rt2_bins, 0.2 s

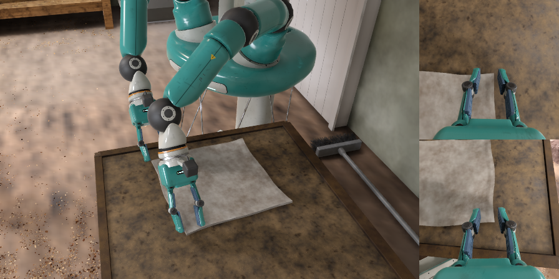R 596 240 757, 29 66 -70, 92 -40 0, 34. L 693 462 754, 25 56 -79, 91 -41 0, 35. Camera 1097 881 1421, -59 -53 -61, -68 73 2

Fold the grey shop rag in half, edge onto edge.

0 127 129 119 128 128 128 174 128 129 120 128 127 128 174
